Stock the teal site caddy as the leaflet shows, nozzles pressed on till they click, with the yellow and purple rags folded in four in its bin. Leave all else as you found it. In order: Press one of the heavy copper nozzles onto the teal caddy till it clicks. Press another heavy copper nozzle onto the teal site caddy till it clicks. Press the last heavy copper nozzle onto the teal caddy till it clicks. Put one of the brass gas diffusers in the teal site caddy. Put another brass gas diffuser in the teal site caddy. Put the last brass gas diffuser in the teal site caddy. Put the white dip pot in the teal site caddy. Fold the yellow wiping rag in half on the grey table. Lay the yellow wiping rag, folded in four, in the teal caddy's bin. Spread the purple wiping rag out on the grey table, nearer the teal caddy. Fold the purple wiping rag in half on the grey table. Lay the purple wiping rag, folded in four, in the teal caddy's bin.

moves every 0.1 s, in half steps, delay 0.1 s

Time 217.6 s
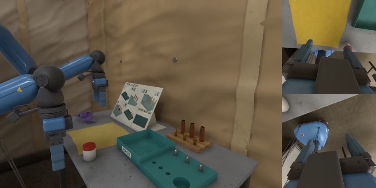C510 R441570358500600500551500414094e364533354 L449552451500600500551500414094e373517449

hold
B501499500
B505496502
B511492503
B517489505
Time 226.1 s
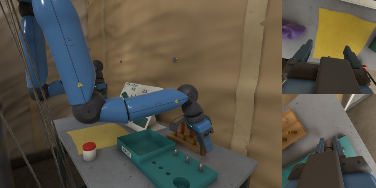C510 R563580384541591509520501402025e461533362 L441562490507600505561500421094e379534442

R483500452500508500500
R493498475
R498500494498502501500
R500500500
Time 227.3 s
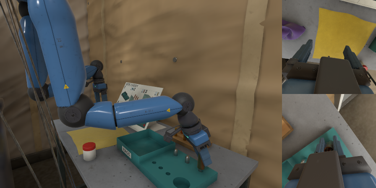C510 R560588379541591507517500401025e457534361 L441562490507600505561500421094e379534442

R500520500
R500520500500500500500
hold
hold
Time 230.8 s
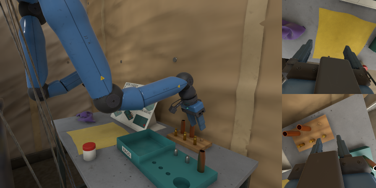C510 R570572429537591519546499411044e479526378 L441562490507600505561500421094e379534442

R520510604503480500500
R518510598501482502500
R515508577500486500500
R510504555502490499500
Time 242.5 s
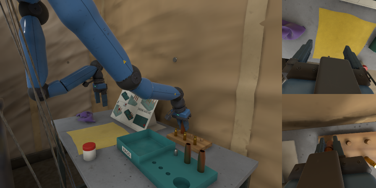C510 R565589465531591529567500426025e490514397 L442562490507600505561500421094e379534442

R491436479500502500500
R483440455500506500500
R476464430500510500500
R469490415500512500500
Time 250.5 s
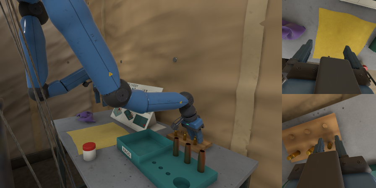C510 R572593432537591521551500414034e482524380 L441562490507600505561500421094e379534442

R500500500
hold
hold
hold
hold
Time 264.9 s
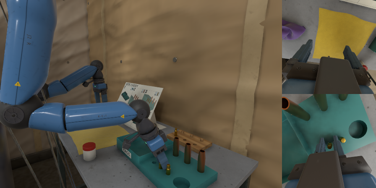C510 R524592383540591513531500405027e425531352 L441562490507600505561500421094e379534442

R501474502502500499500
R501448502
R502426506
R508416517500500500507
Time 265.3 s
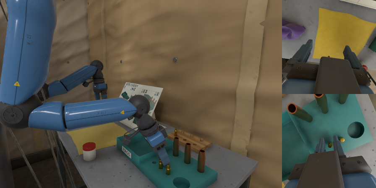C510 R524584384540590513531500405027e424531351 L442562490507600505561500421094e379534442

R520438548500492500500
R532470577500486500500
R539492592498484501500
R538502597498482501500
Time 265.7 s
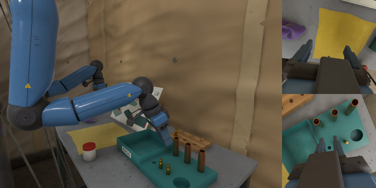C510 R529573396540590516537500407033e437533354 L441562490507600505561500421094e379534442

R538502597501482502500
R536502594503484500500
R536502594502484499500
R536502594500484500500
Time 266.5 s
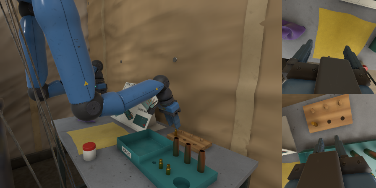C510 R546575438534591525559500420034e466531375 L442562490507600505561500421094e379534442

R533508584500486500500
R527518570502486499500
R516532540
R504540512
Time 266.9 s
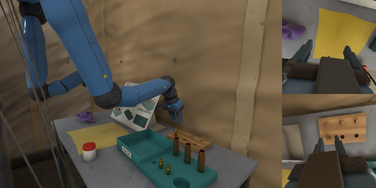C510 R553578456531591529567500426034e476525385 L442562490507600505561500421094e379534442

R499528498500500500500
hold
hold
hold
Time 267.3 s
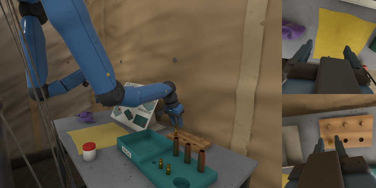C510 R553583456531591529568500426034e476525385 L441562490507600505561500421094e379534442

R500520500
R500542500
R500546500
R500538500
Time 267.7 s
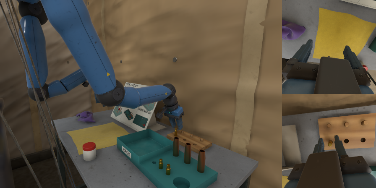C510 R553589456531591529568500426034e477525386 L441562490507600505561500421094e379534442

R500522500
hold
hold
R499498498500500500467
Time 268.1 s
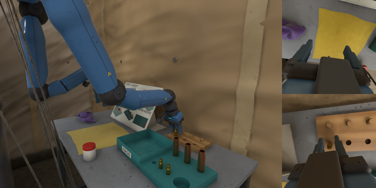C510 R553593456531591529568500426034e477525386 L442562490507600505561500421094e379534442

hold
R500500500
hold
hold
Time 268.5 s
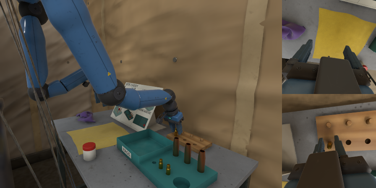C510 R553593456531591529568500426018e477525386 L441562490507600505561500421094e379534442

hold
hold
hold
R500472500
R498444497
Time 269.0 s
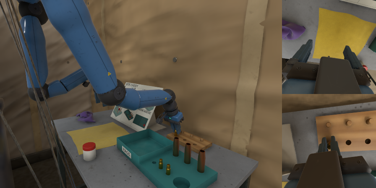C510 R553590456531591529568500426014e477525386 L442562490507600505561500421094e379534442

R487434477500502500500
R476438453500506500500
R466460430500510500500
R456486415500512500500
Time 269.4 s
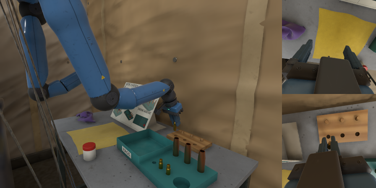C510 R548578447532590528565500424014e469529378 L442562490507600505561500421094e379534442

R453500407500512500500
R452502406500514500500
R452502406498514501500
R452500406498512501500
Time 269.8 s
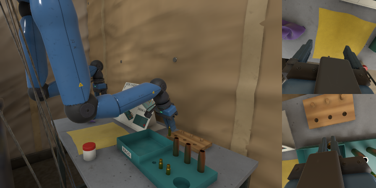C510 R537578427535591525557500418014e454534364 L442562490507600505561500421094e379534442

R452500406500514500500
R452500406499514498500
R453500407499512498500
R453502410500512500500
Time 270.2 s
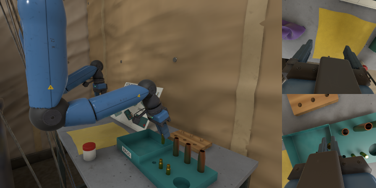C510 R527577406537590521549500413014e437533353 L441562490507600505561500421094e379534442

R456508418498512501500
R463518430498512501500
R480532458
R495540487
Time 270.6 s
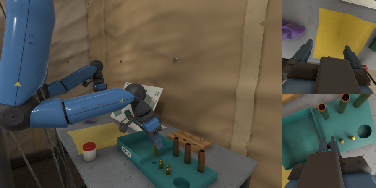C510 R519581392538591518542500409014e424530348 L441562490507600505561500421094e379534442

R500528500
hold
hold
R499498498
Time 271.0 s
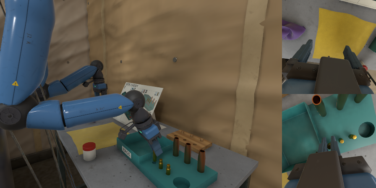C510 R519585392538591518542500409014e424530348 L442562490507600505561500421094e379534442

R499500498
R500514500
R500528500
R500534500
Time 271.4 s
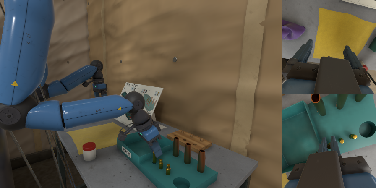C510 R519588391538591518542500409014e424530348 L441562490507600505561500421094e379534442

R498532501
R498518501
hold
R500500500
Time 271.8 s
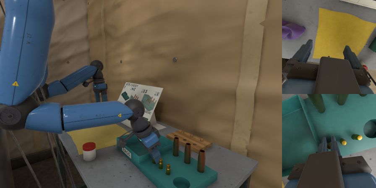C510 R519593392538591518542500409014e424530348 L441562490507600505561500421094e379534442

hold
R500500500500500500513
hold
hold
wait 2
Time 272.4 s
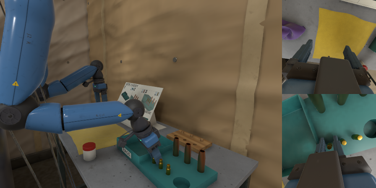C510 R519593392538591518542500409027e424530348 L441562490507600505561500421094e379534442

hold
R498472501
R494448502500498500540
R471456508498486501540
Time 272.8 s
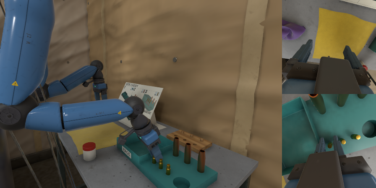C510 R518587392538591518543500410027e423530348 L442562490507600505561500421094e379534442

R444476516497474502540
R429490520494468502540
R425496521494466502540
R425500521495464504540
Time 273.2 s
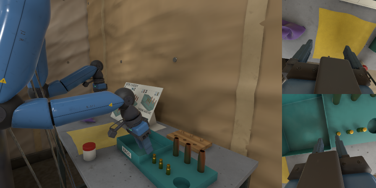C510 R502584397531592523564497424058e417527340 L441562490507600505561500421094e379534442

R426500522497464505529
R426500522497466502500
R423500522497466502500
R422498520495464504500
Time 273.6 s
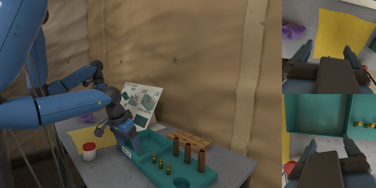C510 R485584401522594527583497444080e417523328 L441562490507600505561500421094e379534442

R422498520495464504500
R423500522497466505500
R425500521497466505500
R424500519495464504500
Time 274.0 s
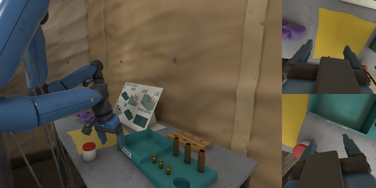C510 R468583406512595528595497468080e427522317 L441562490507600505561500421094e379534442

R422498520495464504500
R425498521495466504500
R429500520495468504500
R441500516497474505500
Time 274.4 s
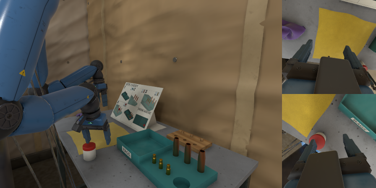C510 R454583409505596527600498490080e442522314 L441562490507600505561500421094e379534442

R459498512498482504500
R478500507498490501500
R491500502
hold
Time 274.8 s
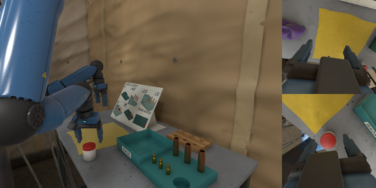C510 R448583411501597526600499499080e447523316 L441562490507600505561500421094e379534442

hold
R496518501500498503500
R493534501500496503500
R493538501500496500500
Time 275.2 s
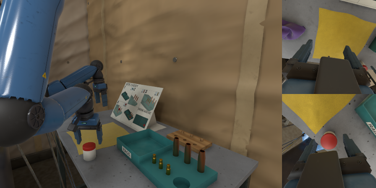C510 R447587411499597526600500501080e447524316 L441562490507600505561500421094e379534442

R497532500
R500518500
R500506500
hold
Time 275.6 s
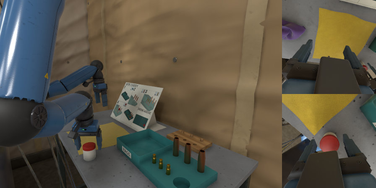C510 R447592411500597526600500502080e448524317 L441562490507600505561500421094e379534442

R500500500500500500460
R500498500500500500460
R500498500500500500460
R500500500500500500460
R500500500500500500460
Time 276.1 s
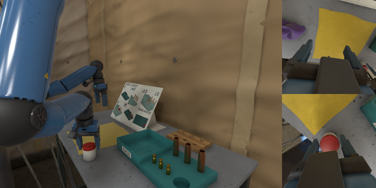C510 R447592411500597526600500502053e448524317 L441562490507600505561500421094e379534442

R500500500500500500460
R500500500500500500490
R500500500500500500490
R500500500500500500490
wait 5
R500472500
R506448501500502500500
R526448497500512500500
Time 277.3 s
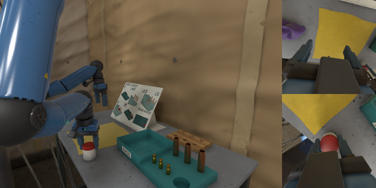C510 R447587411500597526600500501053e447524316 L441562490507600505561500421094e379534442

R548462493500524500500
R564476491500532500500
R573486489499536498500
R576490486499536498500
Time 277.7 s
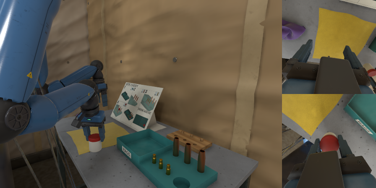C510 R458580410504597526598501482053e435523318 L441562490507600505561500421094e379534442

R575490482499536498500
R574490478499536498500
R576492474500536500500
R575492466500536500500
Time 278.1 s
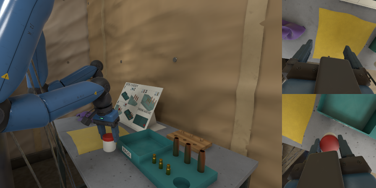C510 R474578405511597523590501456053e424525326 L441562490507600505561500421094e379534442

R573490460499536498500
R575490456500536497500
R576490451499536498500
R575490449499536498500
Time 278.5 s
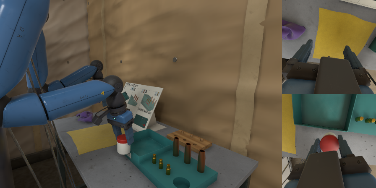C510 R491576396516597520575501433053e417527338 L441562490507600505561500421094e379534442

R574490452499536498500
R574492452499534498500
R575492449497534500500
R575490449497536500500
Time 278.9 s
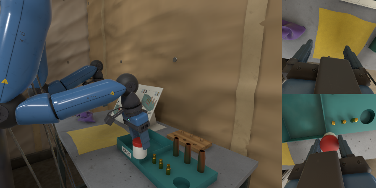C510 R507574385521597515554501416053e422530350 L441562490507600505561500421094e379534442

R575490449500536500500
R575492449500536500500
R573492450499536498500
R573490450499536498500
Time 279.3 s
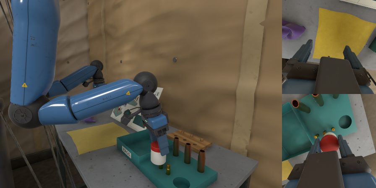C510 R523573374524597508529501404053e434533357 L441562490507600505561500421094e379534442

R568494454499534498500
R551514465500526500500
R531536478500516500500
R513546490
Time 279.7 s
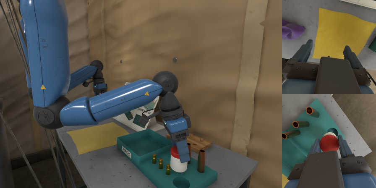C510 R536574365525597503507501400053e443534359 L442562490507600505561500421094e379534442

R503544498499502498500
R498526501
hold
hold
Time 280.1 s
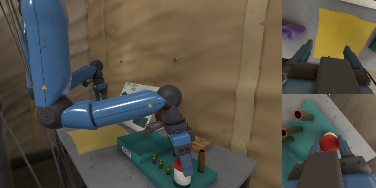C510 R537582364526597501505500400053e443534359 L441562490507600505561500421094e379534442

hold
R500510500
R500520500
R497522500
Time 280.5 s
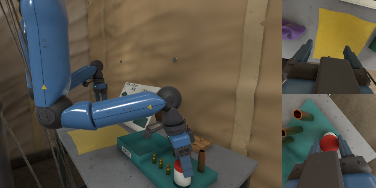C510 R537584364526597502506500400053e443534359 L442562490507600505561500421094e379534442

R497522500
R500526500
R500522500
R500512500
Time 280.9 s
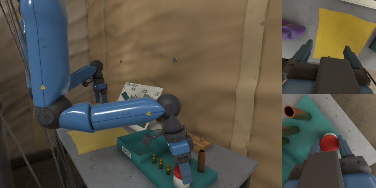C510 R537589364526597502506500400053e442534358 L441562490507600505561500421094e379534442

hold
hold
R501498502500500500514
hold
hold
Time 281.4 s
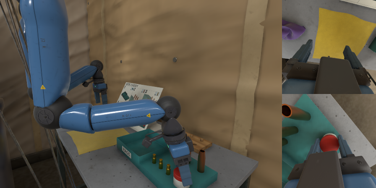C510 R537590364526597501505500400053e442534359 L441562490507600505561500421094e379534442

hold
hold
R499500498
hold
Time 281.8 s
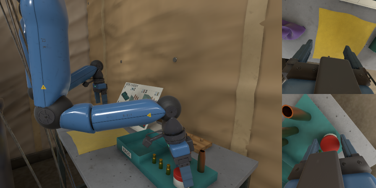C510 R537590364526597501506500400067e442534359 L441562490507600505561500421094e379534442

hold
hold
R498476501500498500504 L506502495500508500476
R497454505498494501500 L515506490501518502500
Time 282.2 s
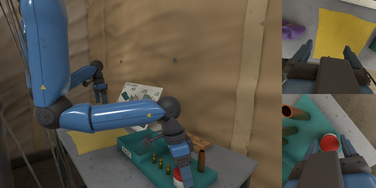C510 R537588364526597502506500400067e442534359 L442563490507600505559500419094e379534442

R491464512497484502500 L522508486501528502500
R486486518497472502500 L526508482501534502500
R484496522497466502500 L528510481501536502500
R484496522495466504500 L528510481498536501500
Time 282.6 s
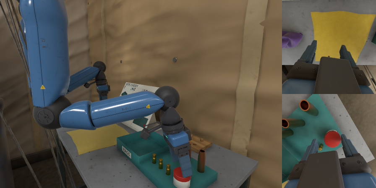C510 R534583368524597504525498403071e441534358 L448565486507600505538502407070e380534444

R484496522495466504500 L528510481498534501500
R483496524495466504500 L528508481501534502500
R483496524494466502500 L528510481501536502500
R483496524496466501500 L528510481500536503500
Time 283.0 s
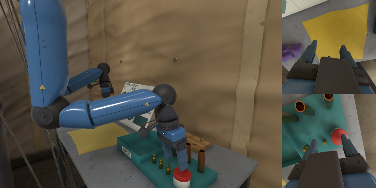C510 R531582373520598505549495413071e440534358 L454567482506600503511502401070e383534445

R483496524497466502500 L528508481498536501500
R484496522495466504500 L528508481500536500500
R484496522495466504500 L528510481501534502500
R482496522495466504500 L528510481501534502500
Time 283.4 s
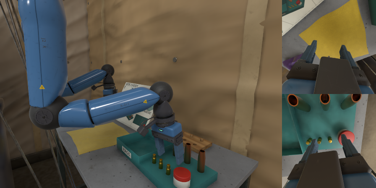C510 R527581379516598507573493432071e440534357 L461569477505600502481503402070e387534447

R482496522495466504500 L528510481500536503500
R482496522497466502500 L526510482500536503500
R484494522497466502500 L526508482500536500500
R484496522495466504500 L528510481500536500500
